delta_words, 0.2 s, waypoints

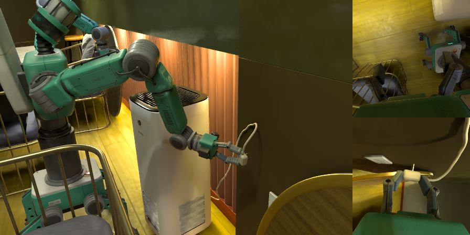R 177 502 847, 86 15 -48, 1 -96 -28, 39. L -424 355 1610, 0 100 0, 42 0 -91, 116. Base. Camera 1156, -2 38 93, 100 6 0

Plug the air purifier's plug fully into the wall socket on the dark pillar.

R right 8 down 44 near 20 tipnear 9 ccw 3 tipright 1 close 10 L right 0 tipaway 0 B500500500
